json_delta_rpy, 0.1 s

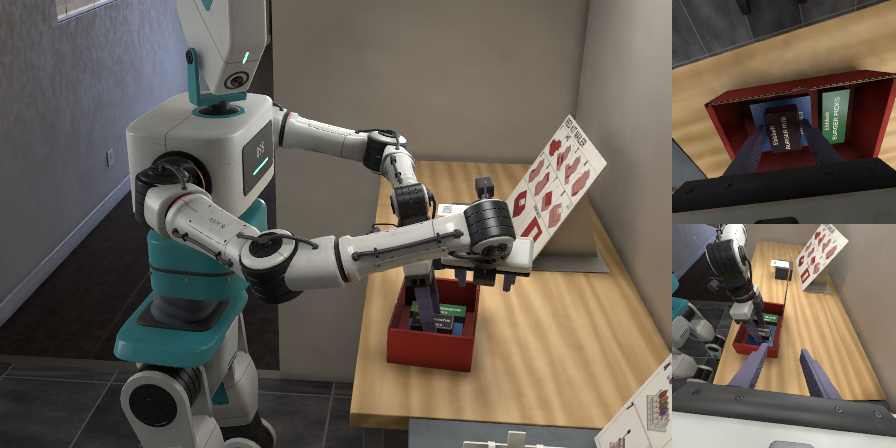R 585 -220 234, 1 74 -67, 100 -2 -1, 60. L 496 -41 41, 21 0 -98, 3 100 1, 65. Base. Camera 572 -1452 830, -17 91 -38, 98 19 1

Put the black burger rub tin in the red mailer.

{}
